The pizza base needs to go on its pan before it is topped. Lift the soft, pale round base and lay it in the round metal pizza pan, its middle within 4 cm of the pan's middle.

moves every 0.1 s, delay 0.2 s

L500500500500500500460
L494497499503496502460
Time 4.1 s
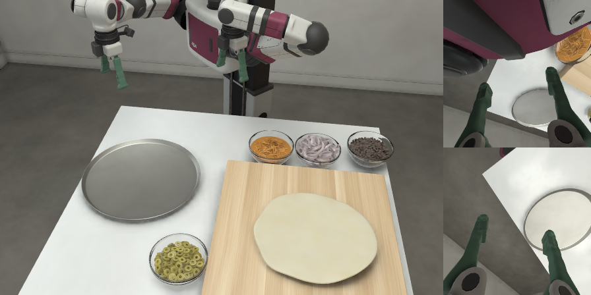C540 R424680542500600500560500420100e434644598 L513680552500600500560500420100e566638528

L486491496507490504460
L476486491512483506500
L467482485516477509460
L463480479518474511460
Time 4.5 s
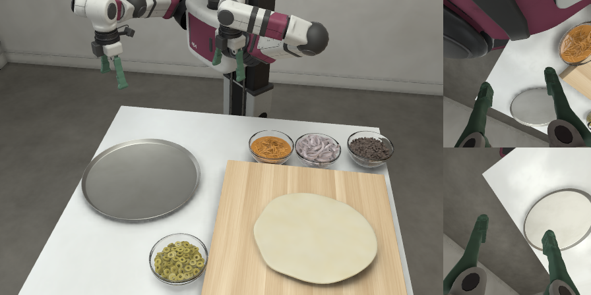C540 R424680542500600500560500420100e434644598 L508677551496600508568509427092e565639528

L463479474519474512467
L465479471518473512500
L466479469518473512500
L468479466518473512500
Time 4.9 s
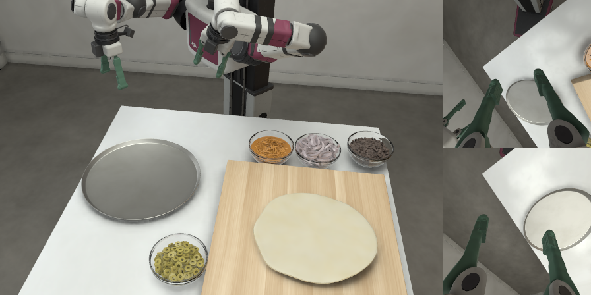C540 R424680542500600500560500420100e434644598 L493668541473592529586537465057e564639527

L470480463518473512500
L473480460518473513500
L476480458518473514500
L478480456518474514500
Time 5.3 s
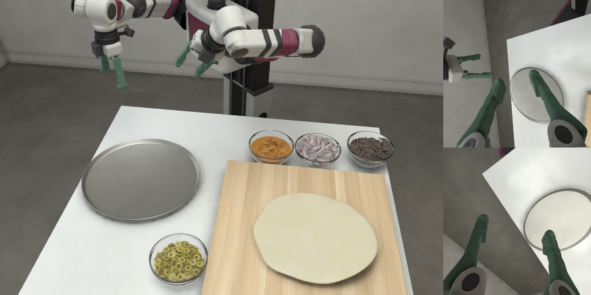C540 R424680542500600500560500420100e434644598 L480659525444575536582555514046e563639525

L481480453519474514500
L485481452519473514500
L488481452518473514500
L491482450518474514500
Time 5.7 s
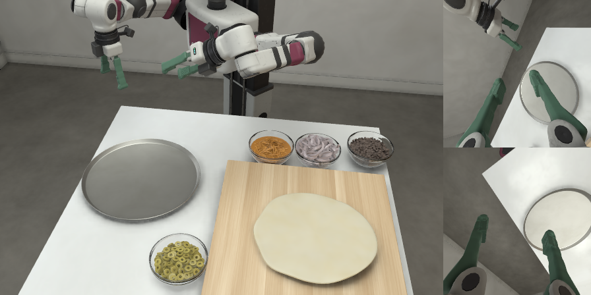C540 R424680542500600500560500420100e434644598 L471651505418551527556558559046e562643524

L495483449518474515500
L499484449518474515500
L503485449518474516500
L507487449518474516500
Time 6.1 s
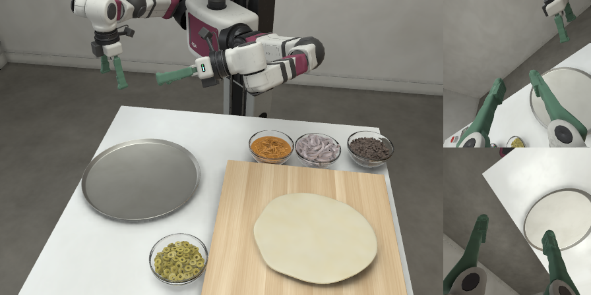C540 R424680542500600500560500420100e434644598 L468644483404528502515545588046e563646522

L511488450518475517500
L515492451518475518500
L519495452517475519500
L523498453516475520500
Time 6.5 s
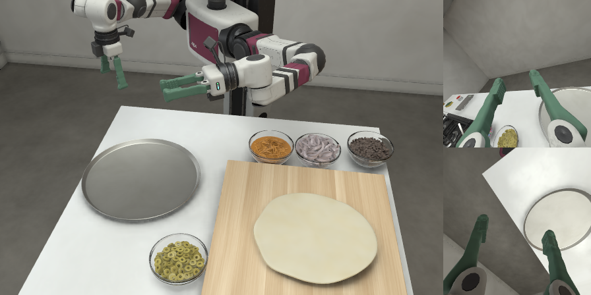C540 R424680542500600500560500420100e434644598 L473639460405508470472517594046e564651521

L526501456516475520500
L529504459515476521500
L532506461514476522500
L533509464513475522500
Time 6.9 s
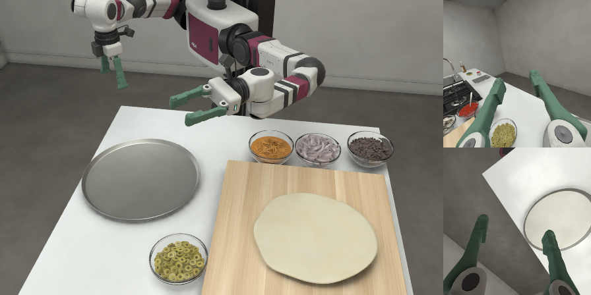C540 R424680542500600500560500420100e434644598 L484638440422494437439481577046e565660519

L534512468513475522500
L535515472512476522500
L536516475511476523500
L535518479510475523500
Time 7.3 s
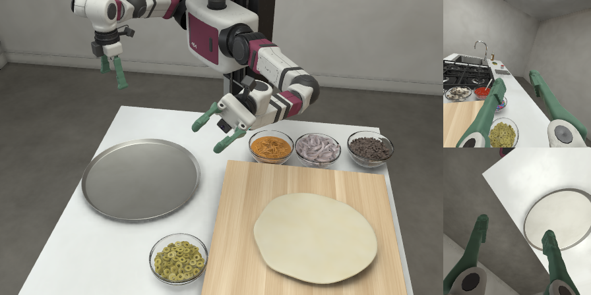C540 R424680542500600500560500420100e434644598 L499643424454488412429446545046e562672516

L535521483510475523500
L534523488509475523500
L533525492509474523500
L531527496509474523500
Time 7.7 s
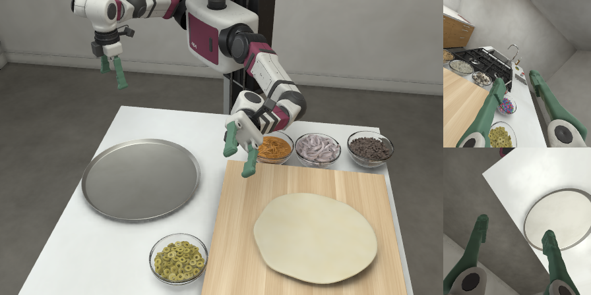C540 R424680542500600500560500420100e434644598 L515652415492494400442419509046e554683513

L529529500508474522500
L526532504508473521500
L524534508508473521500
L521536513507472521500
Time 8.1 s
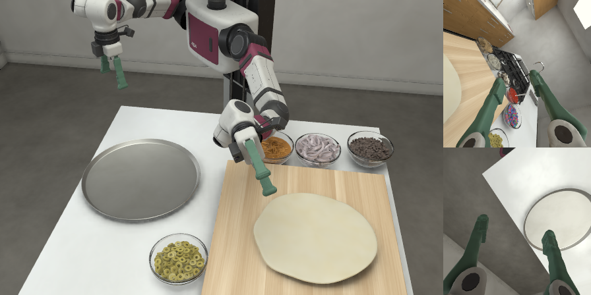C540 R424680542500600500560500420100e434644598 L529665414530511405475405481046e542690510

L517539518506471520500
L513543523507471518500
L510546527507470517500
L506543528506472515500
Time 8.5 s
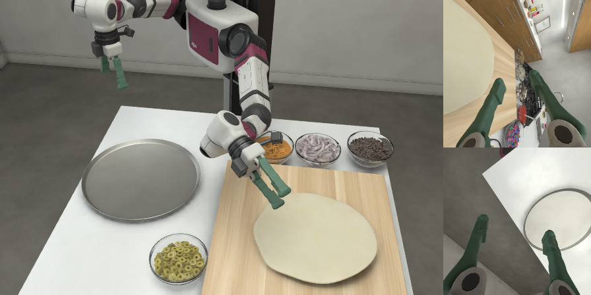C540 R424680542500600500560500420100e434644598 L538683420559535427516406468046e529692509

L502537526504476511500
L500528522503481508500
L499519517503487505500
L500510511502492503500
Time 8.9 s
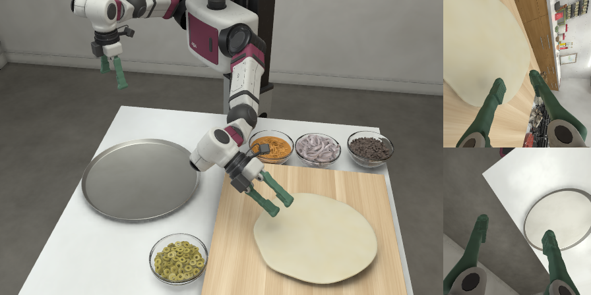C540 R424680542500600500560500420100e434644598 L541701431574552457545415474046e519692509

L500504504
hold
hold
hold
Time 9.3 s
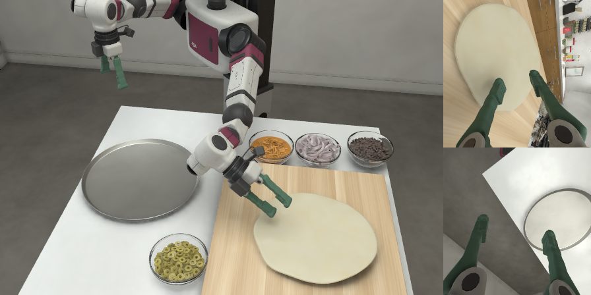C540 R424680542500600500560500420100e434644598 L541705435575556466551417477046e516692509

L500506500
L500516500500501500500
L501520500500501499500
L501517499
L500512499
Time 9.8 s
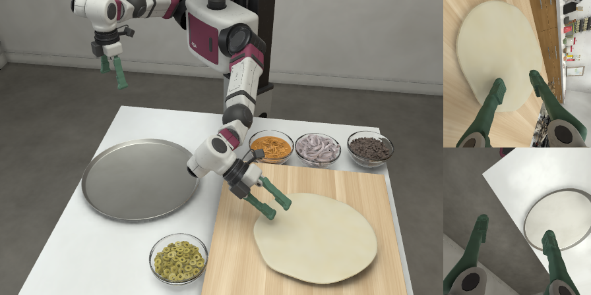C540 R424680542500600500560500420100e434644598 L541708435575556465551417476046e516693510

L500505500
L500504500
hold
hold
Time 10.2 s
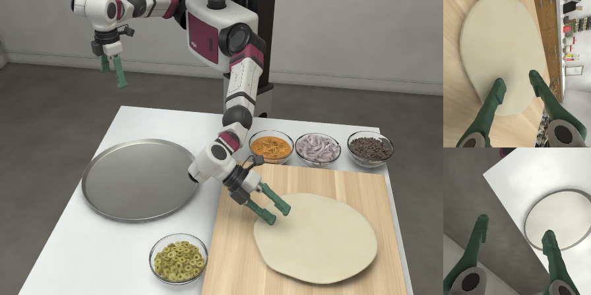C540 R424680542500600500560500420100e434644598 L541712435576555465550416477045e516695510

L500505499500501500500
hold
hold
hold
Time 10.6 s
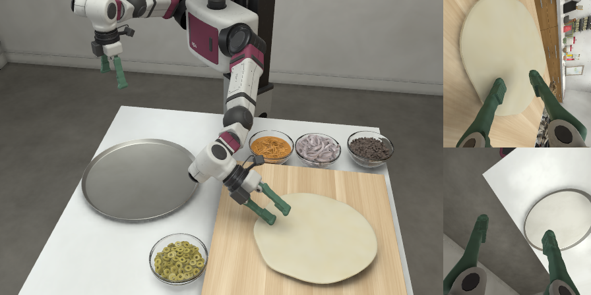C540 R424680542500600500560500420100e434644598 L541712435576555464550416477045e517696511

L497505500
L493505502502500500500
L486505504
L478505507
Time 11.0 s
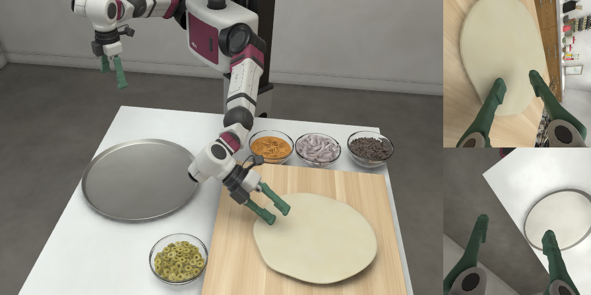C540 R424680542500600500560500420100e434644598 L541712435576555464550416477045e517696511

L472505509
L468505509
L466505510
L467505511
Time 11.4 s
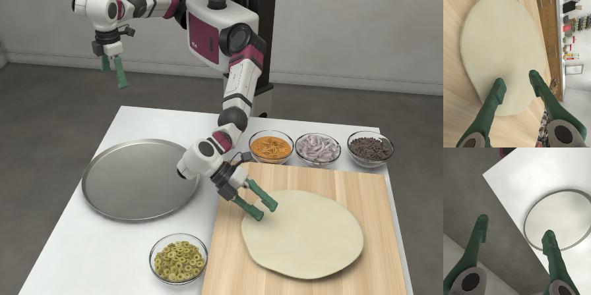C540 R424680542500600500560500420100e434644598 L532712439576555464549416477045e512697512

L467505511
L468505510501499500500
L470505510
L473505509
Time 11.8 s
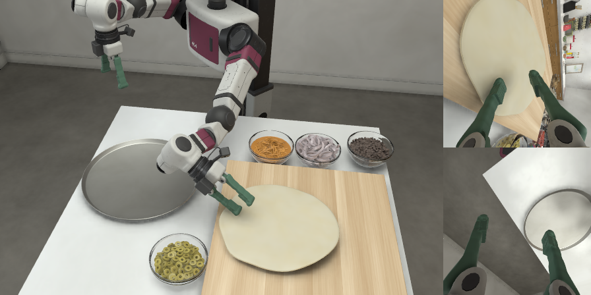C540 R424680542500600500560500420100e434644598 L518712443576555464549416477045e503697514

L478505506501500501500
L484506504
L490506502
L495505501
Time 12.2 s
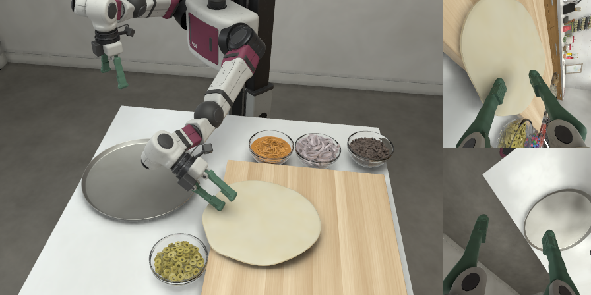C540 R424680542500600500560500420100e434644598 L508712447576554465549416477045e495695517

hold
hold
L497504500
L495498501
L491492503501500500500
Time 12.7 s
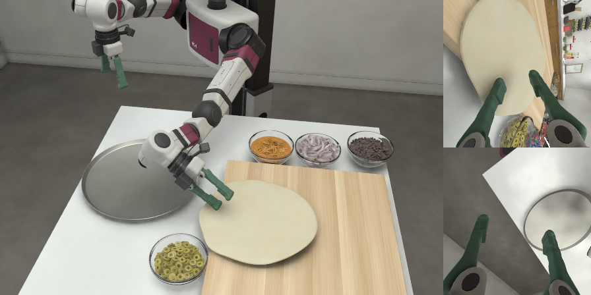C540 R424680542500600500560500420100e434644598 L507712447576555465550416477045e494695517

L485490506500500498500
L479493510499500497500
L476496512
L477501512499500499500
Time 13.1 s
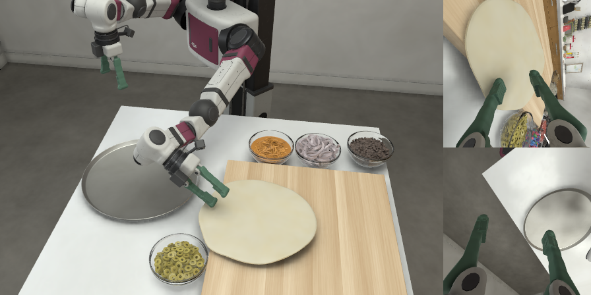C540 R424680542500600500560500420100e434644598 L503710449577554465549416476046e491693518

L482511509
R500500500 L488519505
L495519502
L499515501
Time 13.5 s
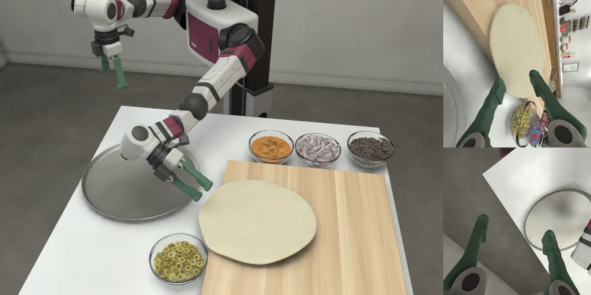C540 R424680542500600500560500420100e434643598 L493711454578552465547414478046e483691522

L501508500
hold
hold
R500500500
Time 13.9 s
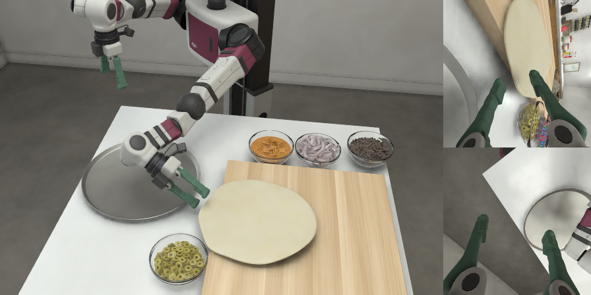C540 R424680542500600500560500420100e433644598 L492717454578552465547414478046e482692523

hold
L501500500
L509503497
L518505494499501500500
L520506493
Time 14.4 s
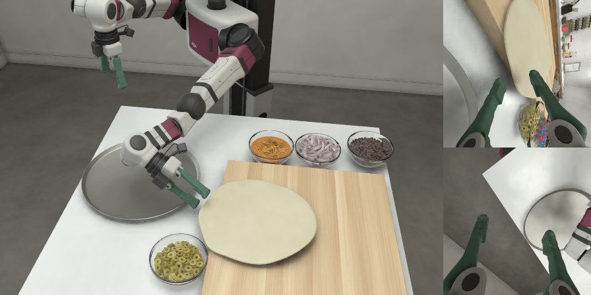C540 R424680542500600500560500420100e434644598 L492717454578552465547415478046e482692523

L517505494499500499500
L510502497
hold
hold
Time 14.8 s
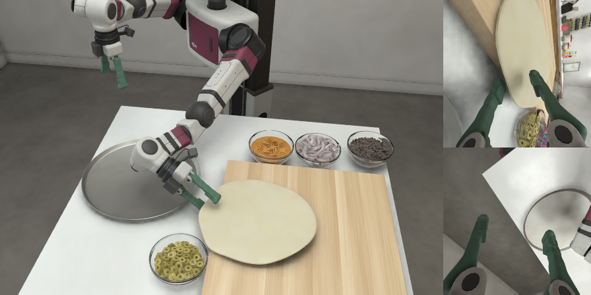C540 R424680542500600500560500420100e434644598 L500720451578551464546414478046e489698521

L499500500500500500461
L500500500
hold
hold
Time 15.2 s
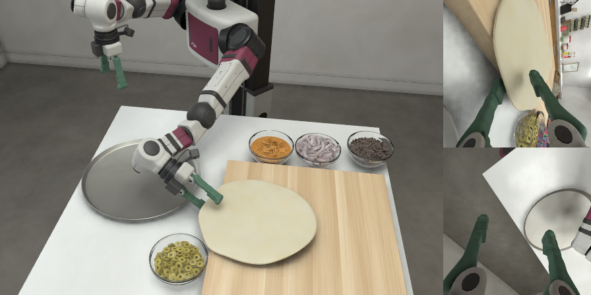C540 R424680542500600500560500420100e434644598 L500720451578551463546414479046e489698521

hold
hold
hold
hold
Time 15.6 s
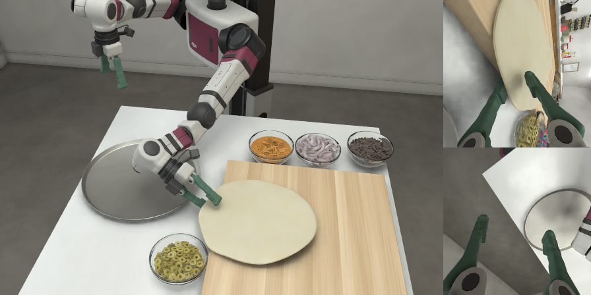C540 R424680542500600500560500420100e434644598 L500720451578551463546414478026e490699521

hold
hold
L500500500500500500497
hold
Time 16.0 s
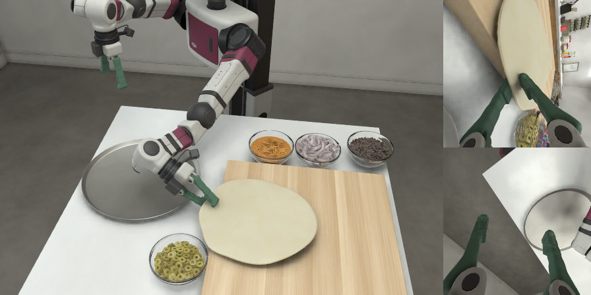C540 R424680542500600500560500420100e434644598 L500720451578551463546414479009e489699521

hold
hold
hold
R500499500 L500499500
R500495500e500495500 L500495500e501496500
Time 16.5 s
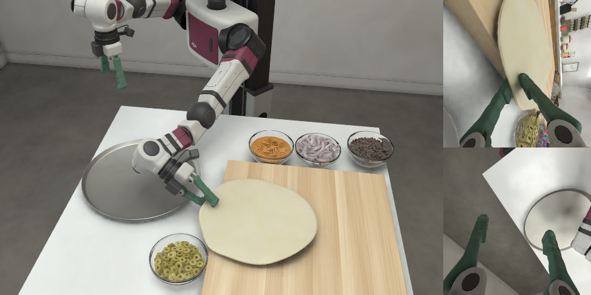C540 R424680542500600500560500420100e434644598 L500720451578551463546414479008e489698521

R500489500e498492500 L501489500e501490500
R500484501e499486500 L501484501e501484500
R500480501e502478500 L500480501e500481500
R500476500e505469502 L500475501e500479499
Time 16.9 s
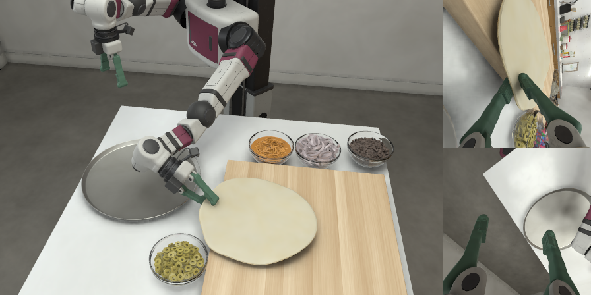C540 R424678542500600500560500420100e434641598 L500718451578551463546414479008e490696521

R500473500e506467502 L500472501e500477499
R500474500e503473501 L500474501e500477499
R500478501e500479500 L500478500e500478500
R500478500e500479500 L500478500e500478500
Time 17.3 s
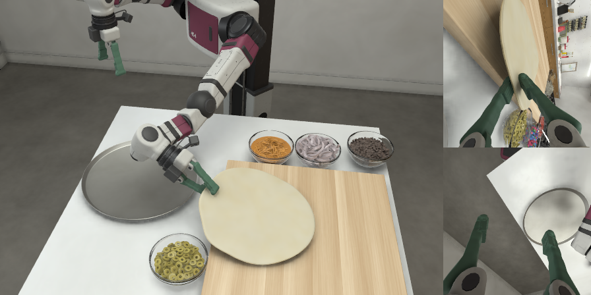C540 R424667542500600500560500420100e435629599 L500707451578551463546414478007e490687521

R500478500e500478500 L499477500e500478500
R500479500e500479500 L500478501e500478500
R500479500e499480500 L500479501e500479500
R500477500e500478500 L500477501e500478500
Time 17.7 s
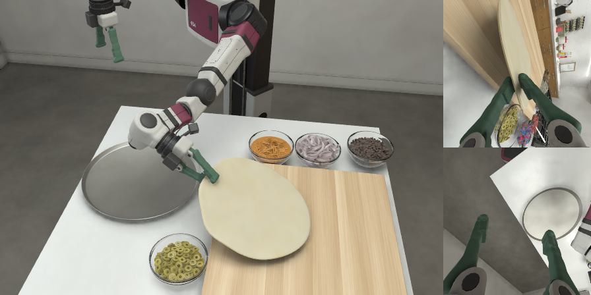C540 R424657542500600500560500420100e435619599 L500697451578551463546414478007e490677521

R500478501e500478500 L500477501e500478500
R500478501e500478500 L500477501e500478500
R500478500e500479500 L500478501e500478500
R500477500e500478500 L500477501e500478500
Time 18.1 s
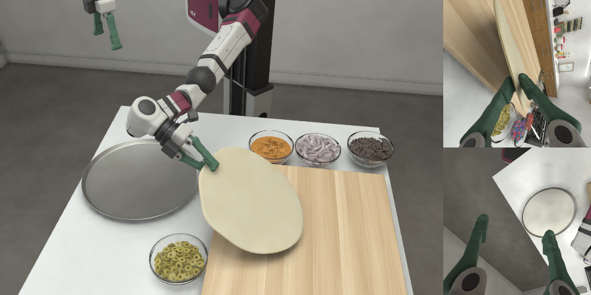C540 R424647542500600500560500420100e435609599 L500687451578551463546414478007e490667521

R500477501e500477500 L500476501e500478500
R500477501e500478500 L500477501e499478500
R500480501e498483499 L500479501e499478500
R500485500e493493498 L499484500e499480501
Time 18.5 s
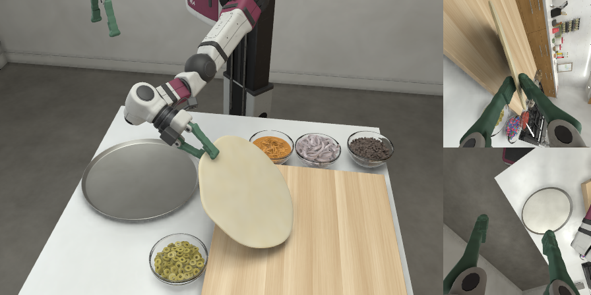C540 R424637542500600500560500420100e435599599 L500677451578551464546414478007e490657521

R499491500e495497498 L499490500e499487501
Re499497500
hold
L500498501
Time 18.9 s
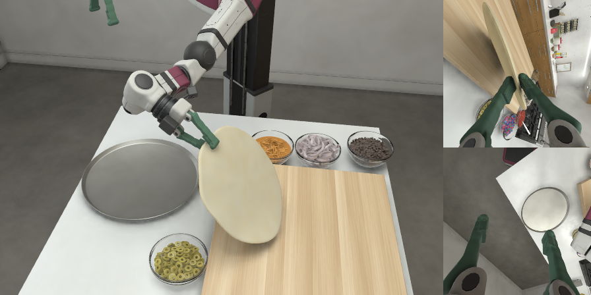C540 R424630542500600500560500420100e434594598 L500670451578551463546414478007e490649521

hold
hold
L500489501
L499479500500500498500
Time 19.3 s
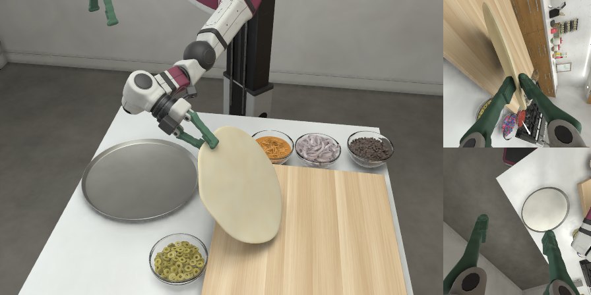C540 R424630542500600500560500420100e434594598 L500670451578551464546414478007e490649521

R500499501 L498469498499500497500
L498465497498502496500
L499477499497506495500
L497492502497511494500
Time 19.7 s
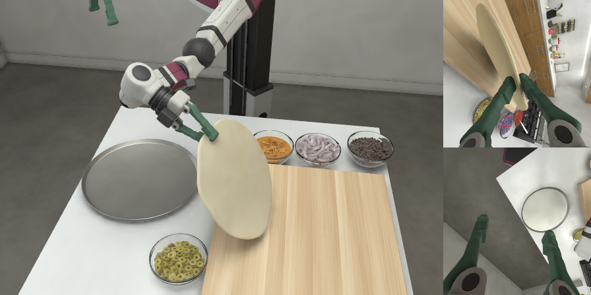C540 R424630542500600500560500420100e434594598 L500662450579550463545413479007e489645520

L491498505497514494500
L484495508497516497500
L483488511497517499500
L484482512497517500500
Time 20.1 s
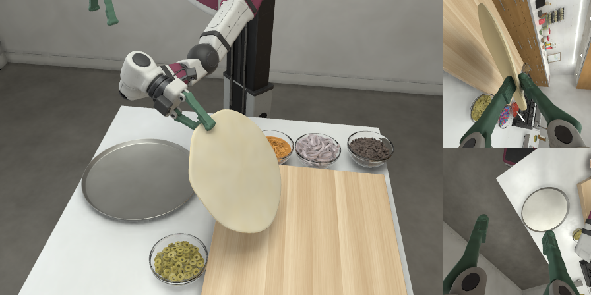C540 R424630542500600500560500420100e434594598 L497657451575543450535409476007e492653522

L484486512499517501500
L483493511502517501500
L482498510504516501500
L480500510504516501500
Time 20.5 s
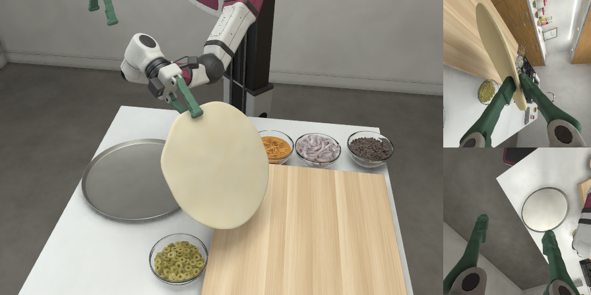C540 R424630542500600500560500420100e434594598 L490651455558542430529409470007e496661526

L480501510503517501500
L481500510503517501500
L482499510502517500500
L482499510501517500500
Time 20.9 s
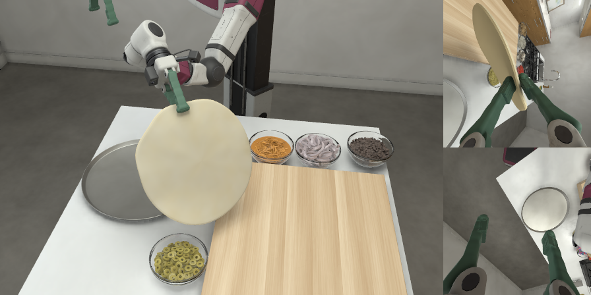C540 R424630542500600500560500420100e434594598 L481651460538547420521412457007e496666529

L482500509501517500500
L483500509501517500500
L482500509500517499500
L481500510500517499500
